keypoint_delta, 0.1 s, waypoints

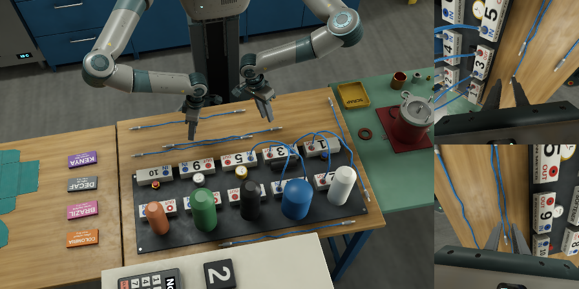R -171 1449 982, -16 98 -15, -12 -17 -98, 28. L 128 1406 1026, 27 95 -15, -62 29 73, 29. Base. Camera 2326, -4 84 54, 100 5 0

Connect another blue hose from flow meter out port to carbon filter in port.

R495509496470495507480498506 L489524494519494527505501515 B500500500
